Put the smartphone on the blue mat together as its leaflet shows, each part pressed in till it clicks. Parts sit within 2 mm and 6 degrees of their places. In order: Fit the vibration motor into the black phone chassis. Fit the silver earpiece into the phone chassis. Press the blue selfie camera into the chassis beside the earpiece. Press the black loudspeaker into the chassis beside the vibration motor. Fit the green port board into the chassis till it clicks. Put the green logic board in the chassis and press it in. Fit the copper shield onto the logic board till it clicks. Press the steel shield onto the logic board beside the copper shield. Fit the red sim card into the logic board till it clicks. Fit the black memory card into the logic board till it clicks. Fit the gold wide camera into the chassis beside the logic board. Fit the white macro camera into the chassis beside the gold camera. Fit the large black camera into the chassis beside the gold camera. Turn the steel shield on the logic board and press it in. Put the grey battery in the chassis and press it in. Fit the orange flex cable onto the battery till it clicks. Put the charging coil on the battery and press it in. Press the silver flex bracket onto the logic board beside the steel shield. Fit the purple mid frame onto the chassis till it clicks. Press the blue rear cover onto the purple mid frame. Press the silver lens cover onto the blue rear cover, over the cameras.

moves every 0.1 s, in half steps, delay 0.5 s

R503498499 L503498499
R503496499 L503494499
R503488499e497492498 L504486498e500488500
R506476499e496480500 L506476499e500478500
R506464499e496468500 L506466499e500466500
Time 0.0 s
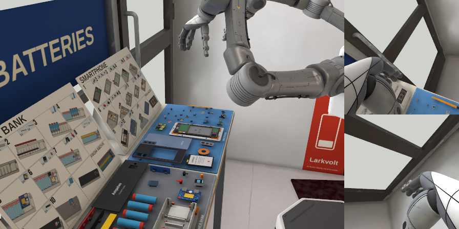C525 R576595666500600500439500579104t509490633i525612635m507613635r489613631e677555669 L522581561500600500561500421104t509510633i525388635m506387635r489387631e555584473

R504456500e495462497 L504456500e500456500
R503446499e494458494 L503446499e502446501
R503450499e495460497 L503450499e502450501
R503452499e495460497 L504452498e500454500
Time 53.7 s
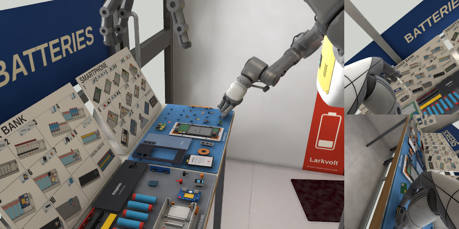C525 R551648555459589519450496413006t517535622i519567623m507548574r489544566e651590620 L490530385500600500596500473104t509510633i525388635m506387635r489387631e569533334

R498490503483500470500
R498492503483500470500
R498492503483500468500
R497492505483500468500
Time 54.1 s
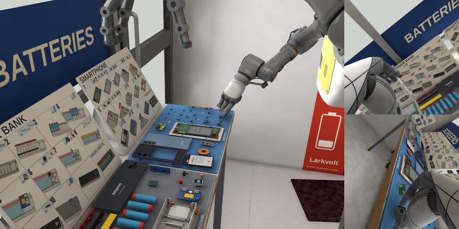C525 R551647555468594514450496414006t517535622i519566623m507548572r489545564e646585623 L490530385500600500596500473104t509510633i525388635m506387635r489387631e569533334

R495492504485500469500
R496492502485500471500
R500494500490500482500
R502496501
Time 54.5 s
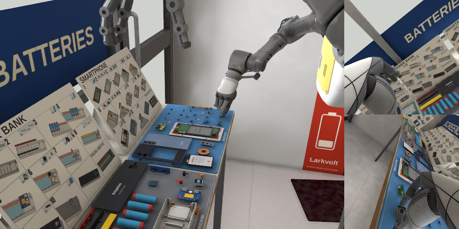C525 R551646555489599503449497414006t517535622i519566623m507548572r489545564e635574628 L490530385500600500596500473104t509510633i525388635m506387635r489387631e569533334

R502498501i500497499
Ri500498500m500500501
R501498498t501503499r500500501
R498494489500498500500i500497499
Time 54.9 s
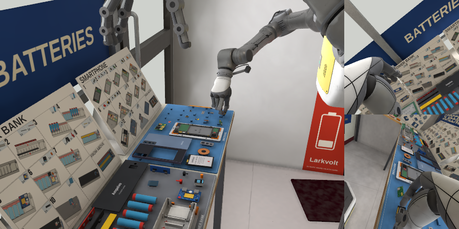C525 R551645555513599491448499414006t517535622i519566623m507548572r489545564e624567629 L490530385500600500596500473104t509510633i525388635m506387635r489387631e569533334

R493490474500496500500m500500501
R486492455500494500500
R479494437500492500500e447528483
R474496419500490500500
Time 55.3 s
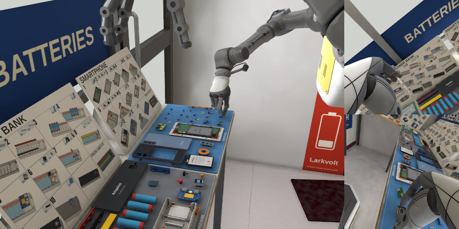C525 R551645555514599490448499414006t517535622i518567623m507548572r489545564e624567629 L490530385500600500596500473104t509510633i525388635m506387635r489387631e569533334

R470498407500488500500
R468500401499488502500
R470498402499488502500
R472498411499490502500
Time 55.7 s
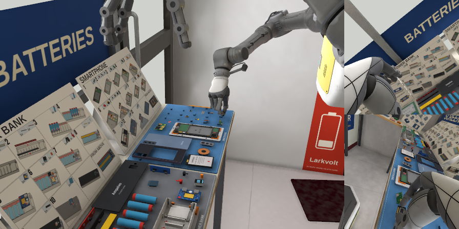C525 R549644550515598491451499413006t517535622i518567624m507547573r489545565e620569628 L490530385500600500596500473104t509510633i525388635m506387635r489387631e569533334

R476500423500492500500
R483502441499492502500
R489504462t500502500
R496506481499498502500
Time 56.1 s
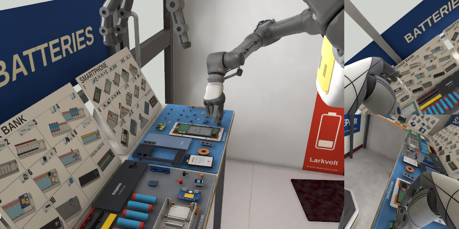C525 R543644532516598492458499409006t517535622i518567624m507547573r489545565e604578620 L490530385500600500596500473104t509510633i525388635m506387635r489387631e569533334

R502508494
R502508501i501496499
R503508502
hold
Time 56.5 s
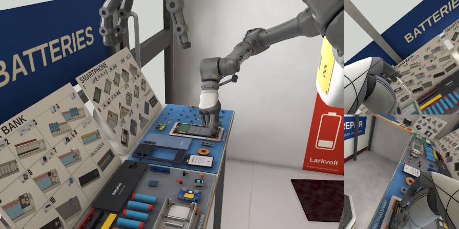C525 R537644515516598493465499407006t517535622i518567624m507547573r489545565e591585610 L490530385500600500596500473104t509510633i525388635m506387635r489387631e569533334

Ri500498499
Rt500501500i500499500
Rt500499500i500501500
Ri500501500
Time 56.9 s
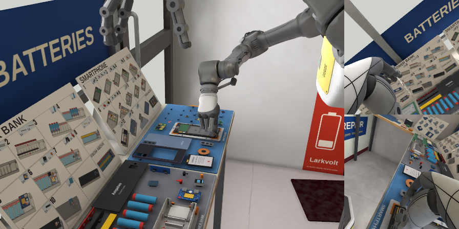C525 R536646512516598493465499406006t517535623i518566624m507547573r489545565e589587608 L490530385500600500596500473104t509510633i525388635m506387635r489387631e569533334

Ri500502500
R502500501t500498500
Rt499496500i499504500
Rt499494500i499504500
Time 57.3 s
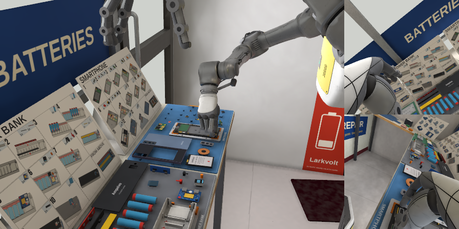C525 R536646512516598493465499406006t517534623i519566624m507547573r489545565e589587608 L490530385500600500596500473104t509510633i525388635m506387635r489387631e569533334

hold
Rt499496500
Rt499497501
R502496501
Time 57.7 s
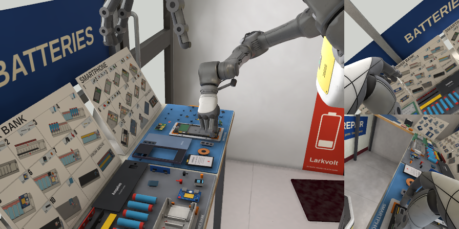C525 R536646512516598493465499406008t517533622i519568624m507548573r489545565e589587608 L490530385500600500596500473104t509510633i525388635m506387635r489387631e569533334

R502494501
R503490502
R502486501t500501500m500500503r500499503
R492482505t500502500m500500505r500499505
R486482507t500502499m500500505r500499505
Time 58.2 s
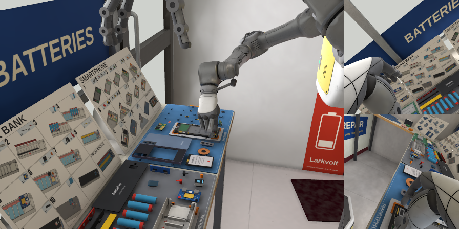C525 R536646512516598493465499406015t516529622i518572624m507548573r489545565e589587608 L490530385500600500596500473104t509510633i525388635m506387635r489387631e569533334

R483486508m500500504
R486492507r500500502
R492496505
hold
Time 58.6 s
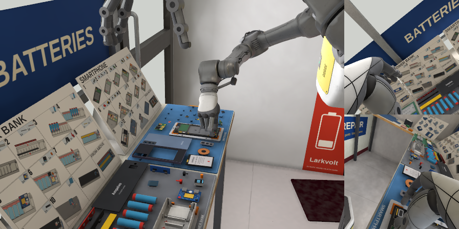C525 R536645512516598493465499406016t516527623i518572624m507547574r489544565e589587609 L490530385500600500596500473104t509510633i525388635m506387635r489387631e569533334

hold
hold
R507500500t501503500i501496500
R513502499499500502500t501507500i501495500
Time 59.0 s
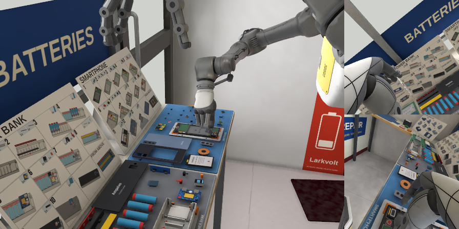C525 R532642513516598493465499406014t516529622i518572624m507547579r489543570e587584609 L490530385500600500596500473104t509510633i525388635m506387635r489387631e569533334

R518506497497500501500t502510500i501495500
R521508497497500501500t501505500i500495500
R518508497t501504500i500495500
R513508499499500502500i500497499
R507508500t501504499i501496498m500500497r500500497
